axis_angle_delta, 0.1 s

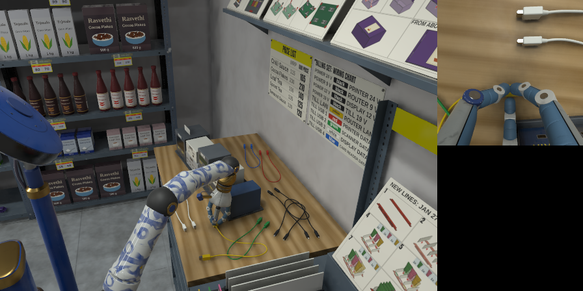R 497 227 881, -26 2 -97, 54 83 -12, 10, tips 0 -8 147, 7 4 147, -20 11 150. Base. Camera 69 -774 1790, 36 81 -46, 91 -42 -2

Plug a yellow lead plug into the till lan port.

position: 0.6 0.0 0.1; rotation: -0.21 0.95 -0.22 0.3; gripper: 0.8; thumb: 0.0 0.1 0.0; index: -0.1 -0.1 0.0; middle: 0.3 -0.2 -0.2
